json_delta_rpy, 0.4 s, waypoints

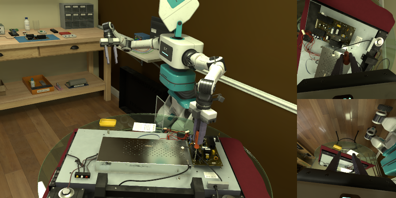R 480 -132 308, 0 57 -82, -100 -1 0, 46. L 304 766 215, 0 0 -100, -17 99 0, 23. Base. Camera 923 1664 888, -34 -84 -42, -94 35 6

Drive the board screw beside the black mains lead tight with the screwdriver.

{"right": {"position": {"x": 0.0, "y": -0.2, "z": -0.2}, "rotation": {"roll": 0.1, "pitch": 0.1, "yaw": 0.2}}, "left": {"position": {"x": 0.3, "y": -0.1, "z": -6.7}, "rotation": {"roll": 0.0, "pitch": 0.1, "yaw": -6.8}, "grip": 0.00}}
